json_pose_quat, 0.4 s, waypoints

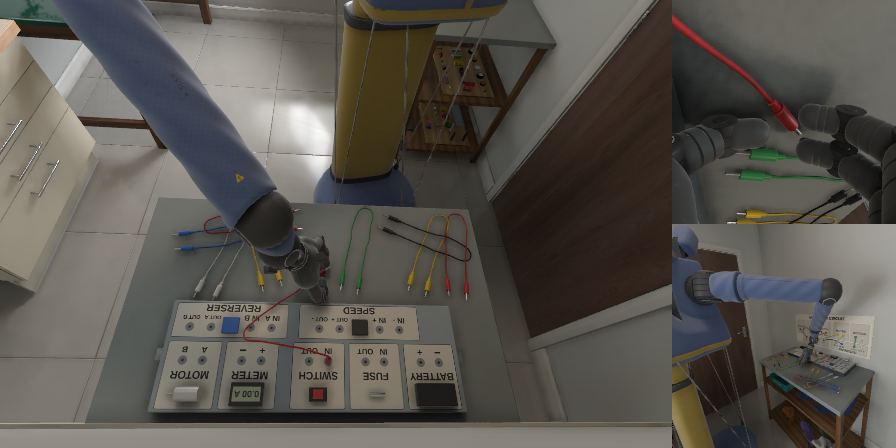R 650 -389 15, -13 36 -92, -98 7 16, 21, tips 0 -23 158, 15 20 160, -15 21 160. Base. Camera 961 -482 793, -49 17 -86, 21 97 8
{"arm": {"position": [0.650, -0.389, 0.015], "rotation": [0.074, -0.657, 0.729, 0.179], "gripper": 0.021, "thumb": [0.000, -0.023, 0.158], "index": [0.015, 0.020, 0.160], "middle": [-0.015, 0.021, 0.160]}, "base": [0.000, 0.000, 0.000]}

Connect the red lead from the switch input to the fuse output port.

{"arm": {"position": [0.649, -0.385, 0.005], "thumb": [0.000, -0.022, 0.159], "index": [0.015, 0.021, 0.160], "middle": [-0.015, 0.020, 0.160]}, "base": [0.000, 0.000, -0.001]}
